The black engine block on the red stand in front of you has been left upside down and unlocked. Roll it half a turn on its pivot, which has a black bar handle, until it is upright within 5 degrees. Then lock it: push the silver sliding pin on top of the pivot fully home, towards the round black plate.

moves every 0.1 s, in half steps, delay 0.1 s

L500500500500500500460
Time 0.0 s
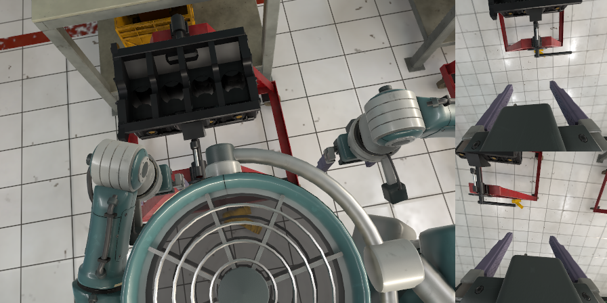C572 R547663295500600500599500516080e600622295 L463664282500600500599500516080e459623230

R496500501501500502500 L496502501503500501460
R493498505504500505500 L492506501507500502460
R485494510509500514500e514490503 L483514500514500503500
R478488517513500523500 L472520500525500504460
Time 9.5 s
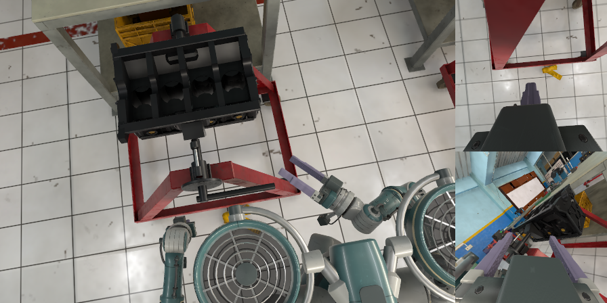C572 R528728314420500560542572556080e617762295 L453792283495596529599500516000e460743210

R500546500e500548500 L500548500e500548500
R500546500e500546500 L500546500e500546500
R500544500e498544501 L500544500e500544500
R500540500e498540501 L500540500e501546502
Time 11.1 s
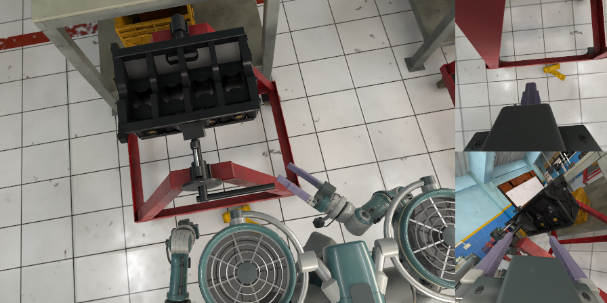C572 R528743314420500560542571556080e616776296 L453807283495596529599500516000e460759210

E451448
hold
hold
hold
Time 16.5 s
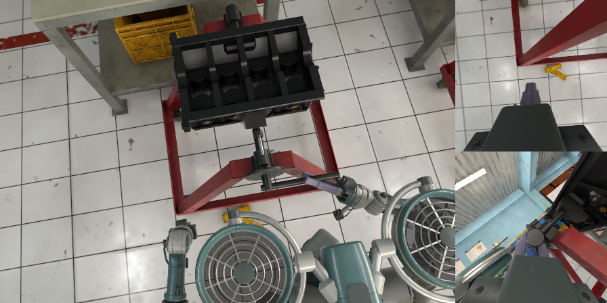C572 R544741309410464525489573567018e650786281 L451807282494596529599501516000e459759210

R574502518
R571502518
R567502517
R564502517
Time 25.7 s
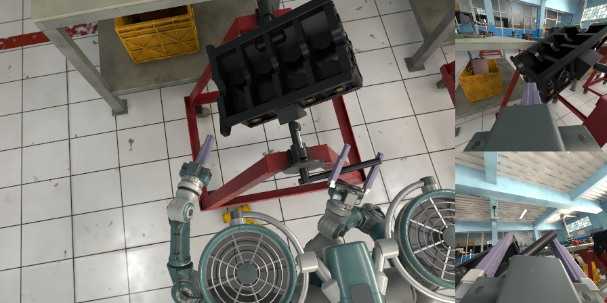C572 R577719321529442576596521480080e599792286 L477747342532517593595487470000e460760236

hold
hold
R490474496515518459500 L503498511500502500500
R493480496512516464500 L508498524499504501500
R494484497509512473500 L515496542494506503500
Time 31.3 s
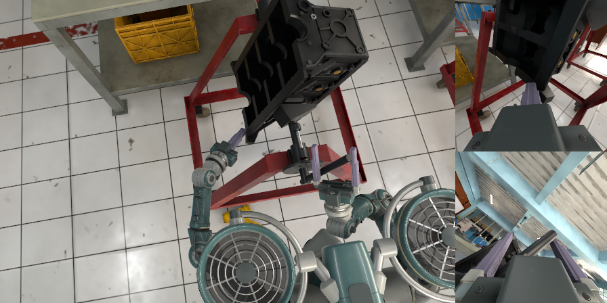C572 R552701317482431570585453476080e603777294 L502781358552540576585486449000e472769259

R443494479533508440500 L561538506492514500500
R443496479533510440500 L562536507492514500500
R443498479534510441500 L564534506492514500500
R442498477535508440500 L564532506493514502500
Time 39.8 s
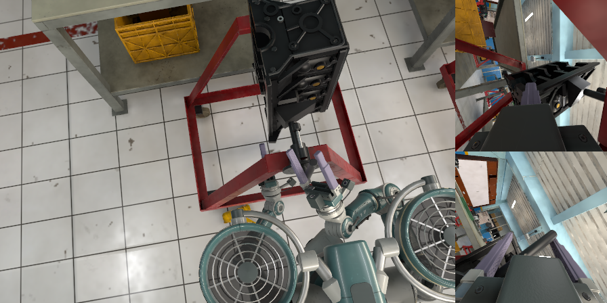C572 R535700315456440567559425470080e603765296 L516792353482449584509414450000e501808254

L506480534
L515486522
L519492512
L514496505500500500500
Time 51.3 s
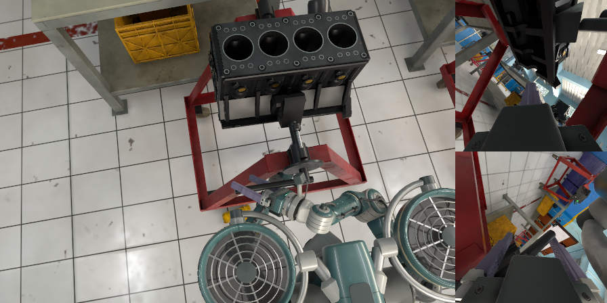C572 R498745307420537548444426463080e588758290 L543789350535453581531424442000e493803257

R507566496496484452500 L430538422500482480500
R507560496499484455500 L430534419498482479500
R507556498502484458500e483486489 L432532418495482479500
R508556497502486458500 L435528421495482482500
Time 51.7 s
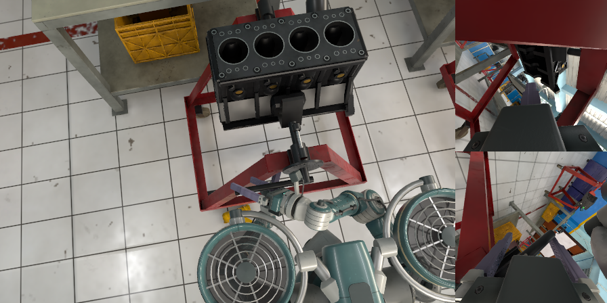C572 R498748307422544545439428466080e586758289 L529796335518451585527419448000e487808241

R508552497503486459500 L439524428497482483500
R507550498502486460500 L455516446497486486500
R507548498 L474512464498490490500
L488506480
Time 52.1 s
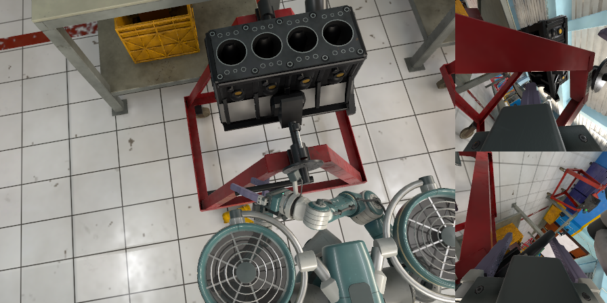C572 R499749307424547545438429467080e586758289 L519800323505452588524415452000e483809230

R507544498
hold
hold
hold
hold
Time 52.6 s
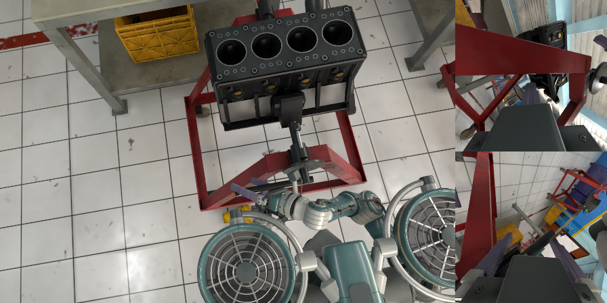C572 R499749307424547545437429467080e586758289 L518800323504452587524416452000e483809230

hold
L508500500
L511502500
L513502498
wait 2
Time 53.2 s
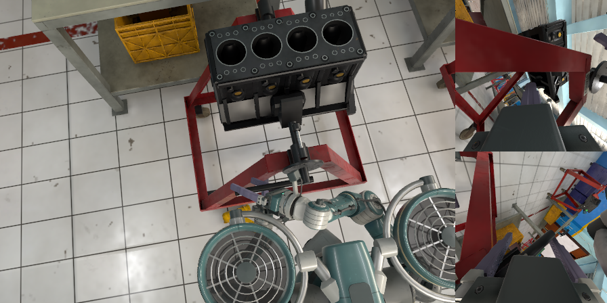C572 R499749307424547545437429467080e586758289 L519800323504452587524416452000e484809230

hold
R507534501497494475500
R507526504491502483500
R507516507486510492500e496480496
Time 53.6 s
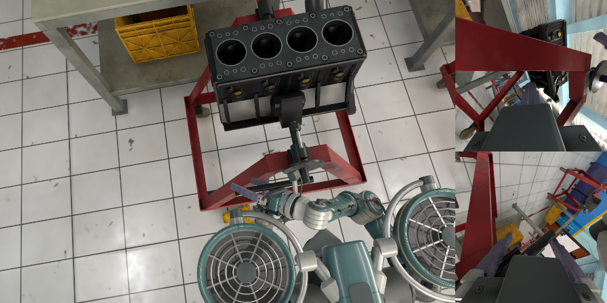C572 R499750307425548545436429470080e585758289 L519800323504452587524416452000e484809230

R506504503483514500500
R503498503480516509500
R501498501476516513500e500494500 L499500501
R501498499472516515500
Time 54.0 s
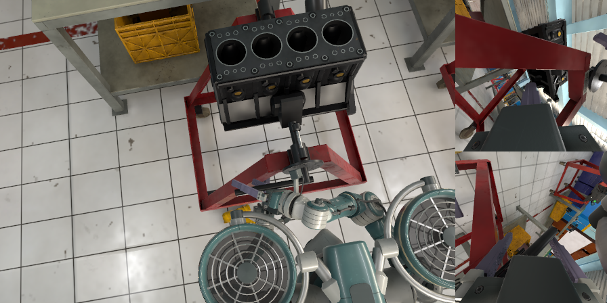C572 R499750308427550546438422487080e585756288 L519800323504452587524416452000e484809230

R507494490469514518500
R519480468471502519500
R531464450475486520500
R544450445478478520500e540506522
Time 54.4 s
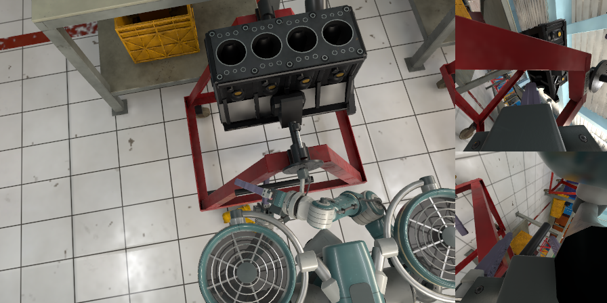C572 R503746302421549538449414504080e587757290 L519800323504452587524416452000e484809230

R551442452479474522460
R560426469486476523460
R565414490492478526460e523506511
R566412521498484526460e506510503
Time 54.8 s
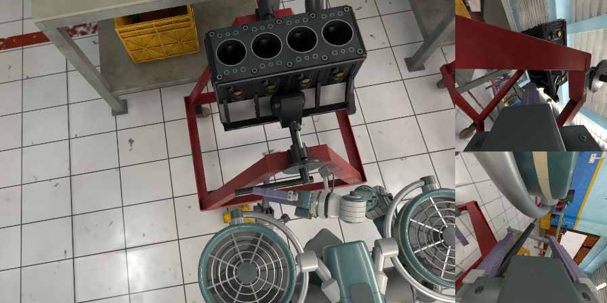C572 R514732296410538520462408506068e594757293 L519800323504452587524416452000e484809230

R563420552501490525460e496510499
R561432572503494525460e496508499
R564442583505496524460e500502500
R563460591505498521460e510502504
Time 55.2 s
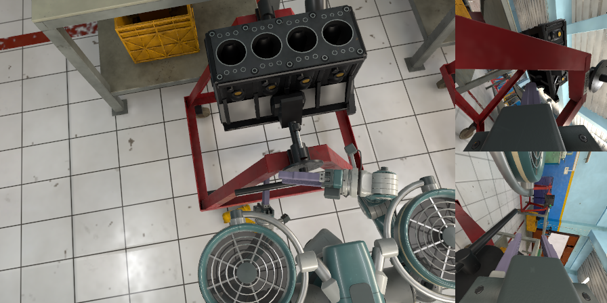C572 R527718308403522514478402503032e594759293 L519800323504452587524416452000e484809230

R563476593505500518500e514502505
R562498598505500513500e531504511
R560518599504502510500
R553536598503502508500
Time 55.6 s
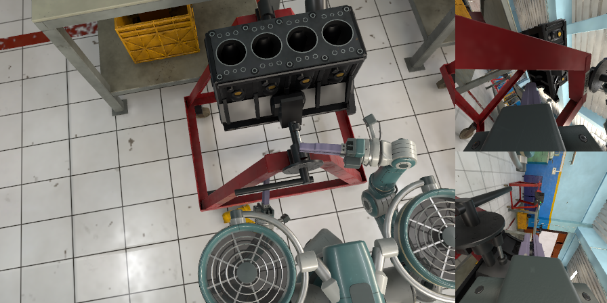C572 R539716327402512514488401500000e599759295 L519800323504452587524416452000e484809230

R543548594503502508500
R527560584502502507500
R513560570502502504500
R501550551500502503500
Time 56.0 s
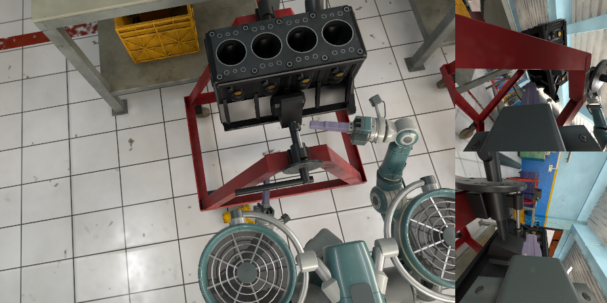C572 R545727343401507514493400499000e605763297 L519800323504452587524416452000e484809230

R498534531
R497516514
R499506504
hold
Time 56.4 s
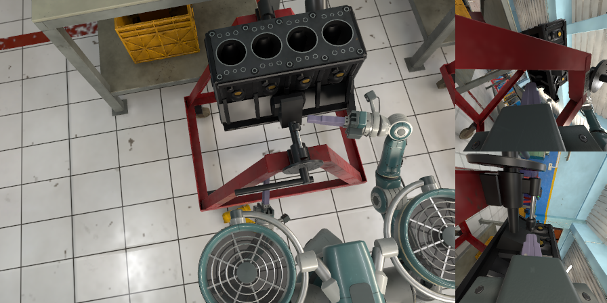C572 R545731348401506515494400499000e605764297 L519800323504452587524416452000e484809230

hold
R490502502
R480504503
R468506505500502503500
R458506504
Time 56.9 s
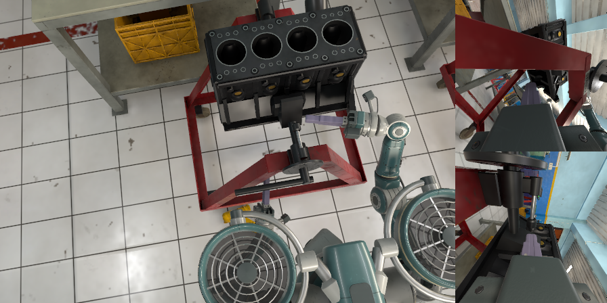C572 R542732348401506515494400499000e604764296 L519800323504452587524416452000e484809230

R455506504499502501500
R462502502499502501500
R480502492499500501500
R494500480499496501500
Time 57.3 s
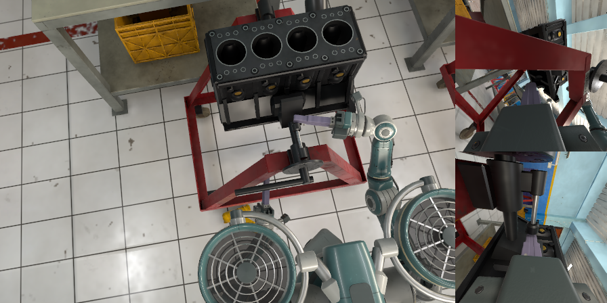C572 R534733349401505516495400500000e600764295 L519800323504452587524416452000e484809230

R502500472500494500500
R502498463500492500500
R503498453500490500500
R503498445500488500500
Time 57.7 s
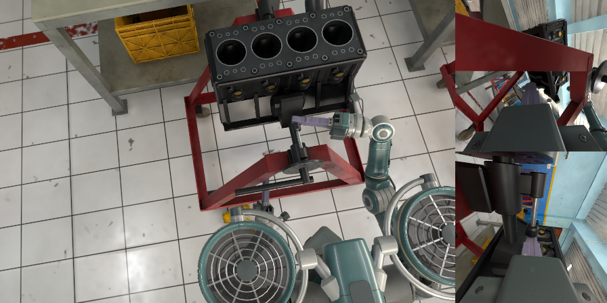C572 R534733347401505515495400500000e600767295 L519799325504451587524416452000e484809230

R503498442500488500500
R502498446500488500500
R500496448500488500500
R500496448500488500500
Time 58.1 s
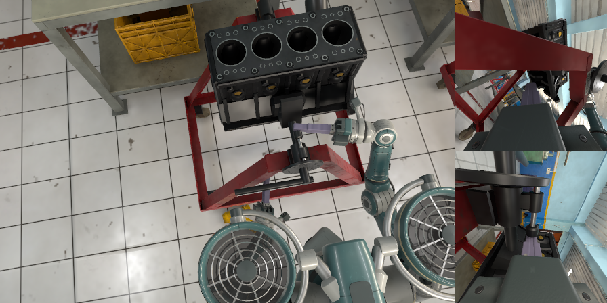C572 R535733341401505510495400499000e600769295 L519800324504451587524416452000e484809230

R500496448500488503500
R499496446500488503500
R500496445
hold
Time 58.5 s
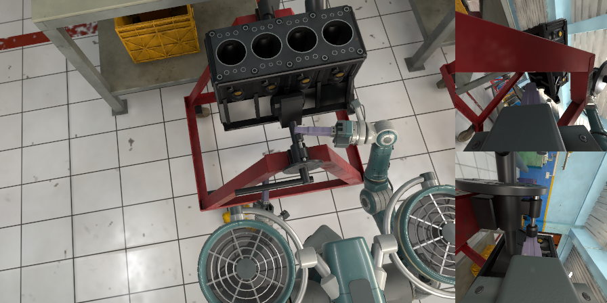C572 R535733339400505508495400499000e599771294 L519799326504451587524416451000e484809230

hold
R500496442
R500496439
R500496436
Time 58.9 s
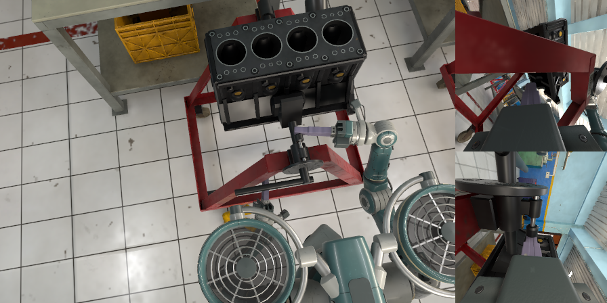C572 R535733340400505508495400499000e599772294 L519799326504451587524416451000e484809230

R500496434
R501496432
hold
hold
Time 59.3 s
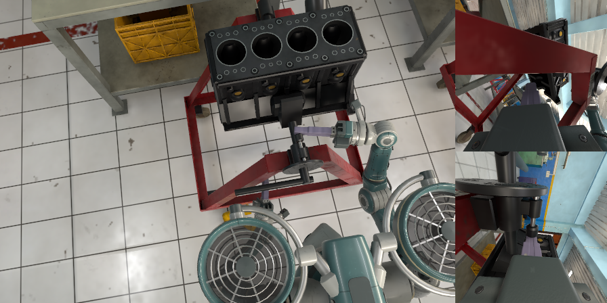C572 R535733340401505509495400499000e599772294 L519799327504451587524416451000e484809230

hold
R500496445
R504512473497500500505
hold
hold
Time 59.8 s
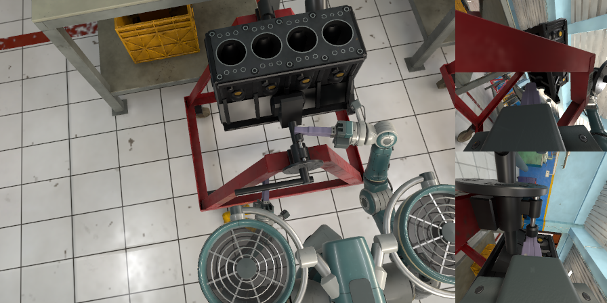C572 R536733340401504512496400500000e599772294 L519799324504451587524416452000e484809230

R501508470
hold
R499504475
R500506483
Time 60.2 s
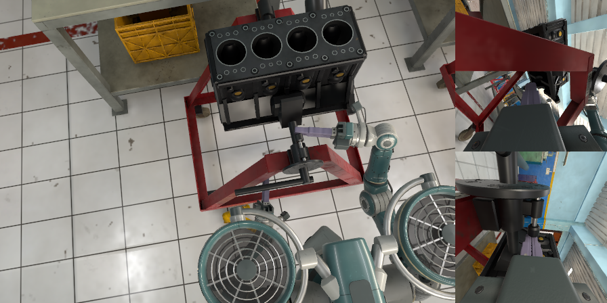C572 R536733340401505511495400501000e599772294 L519800325504451587524416452000e484809230

R507506493500494497500
R523504502500490494500
R543498505500488492540
R561488503500488492540
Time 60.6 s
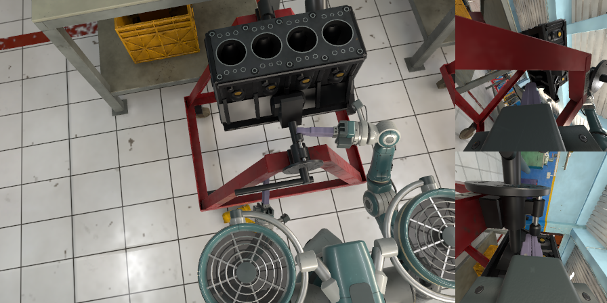C572 R540734340400508505492400501000e603766296 L519800322504452588524416452000e484809230

R569482497500490494540
R568480493500492494540
R558482489498494496540
R542486488498494496540
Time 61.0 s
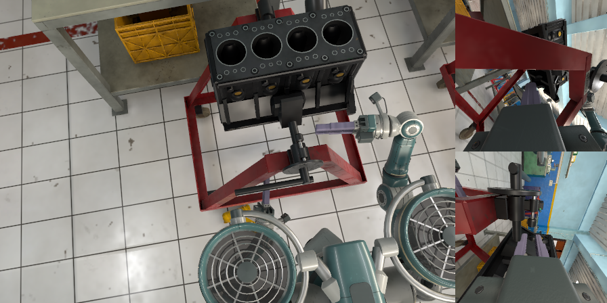C572 R553730339401512500488401500026e610760297 L519800323504452587524416452000e484809230

R527492492500496497540
R513496498500498500540
R503498500500500500536
hold
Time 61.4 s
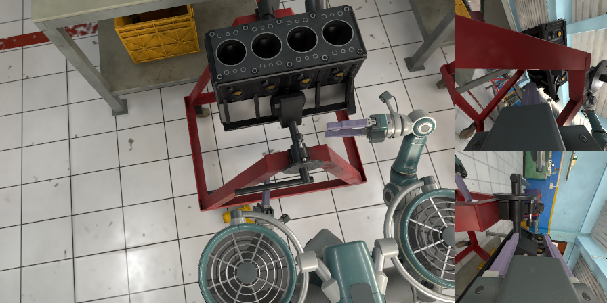C572 R556729338401512498488401500062e612758298 L519800323504452587524416452000e484809230

hold
hold
hold
L490500502
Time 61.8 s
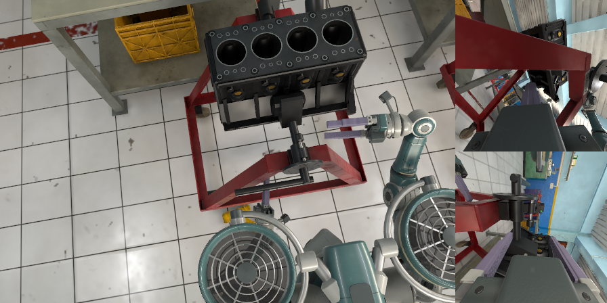C572 R556729338401513498487401500080e612758298 L519800323504452587524416452000e484809230

L479498502500502500500
L467498499
L465498497
L466500495
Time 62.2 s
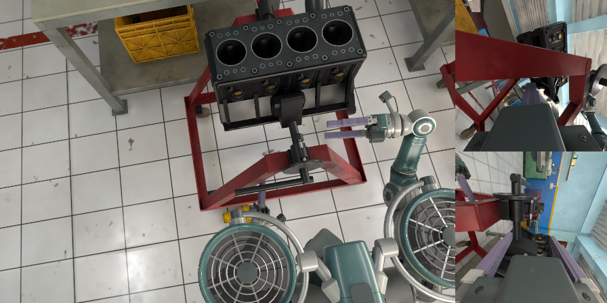C572 R556729338401513498487401500080e612758298 L514800323505452587524416452000e480807229

L470500494
L472500495
L473500496
L472500498500498500500
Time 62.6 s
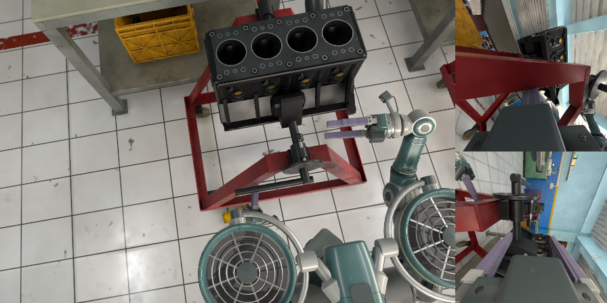C572 R557729338401513498487401500080e612758298 L510800322506452587524416452000e478804228

L463500495500496500500
L450500494
L439500491499494499500
L425500489
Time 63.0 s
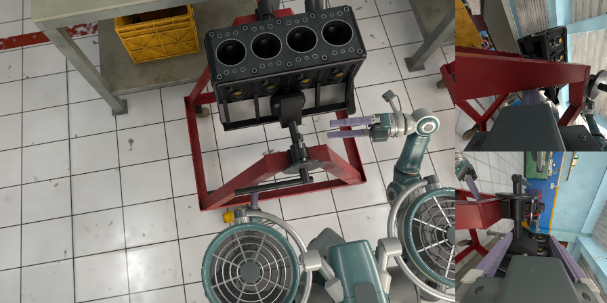C572 R559729338401514498486401500080e612758298 L509800322506452588524416452000e476803227

L411500486
L401500485500492500500
L391498484
L386498483500492497500
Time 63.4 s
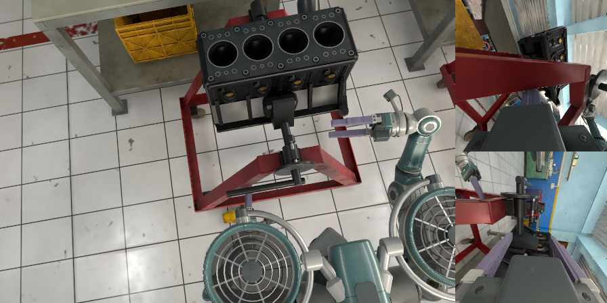C572 R559729338401514498486401500080e612758298 L501800320505452588526416452000e473800225

L385498481500492497500
L386498483500490497500
L391498484
L396498484499492499500
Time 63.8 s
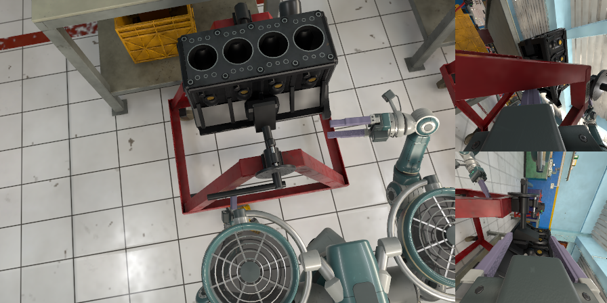C572 R558729338401513498487401500080e612758298 L487800318501452588527416453000e469796223

L402498484499492499500
L405498484
L406498485500492497500
L406496485
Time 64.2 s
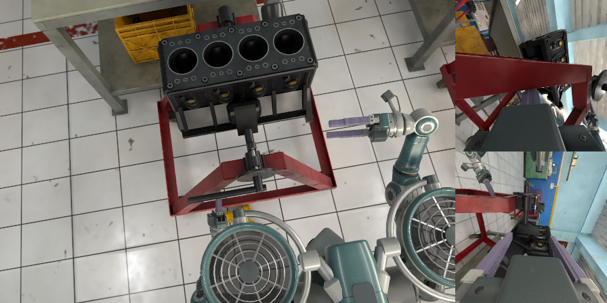C572 R558729338401513498487401500080e612758298 L474800316499452588528416454000e467792222

L405498484500492500500
L402496484500492500500
L399496484499492499500e492486506
L398496482499492499500
